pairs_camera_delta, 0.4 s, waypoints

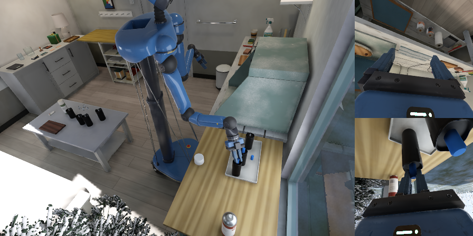R 352 242 1147, 25 96 13, 96 -26 12, 17. L 278 -527 1967, 66 60 45, 11 -67 73, 94. Base. Camera 1993, -12 -74 -66

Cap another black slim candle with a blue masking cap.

R: position x=-2 y=-4 z=-3 rotation rx=+0.0 ry=+0.1 rz=+0.0 grip=-8 | L: position x=-1 y=-1 z=+1 | base forward=+0 left=+0 turn_left=+0.0
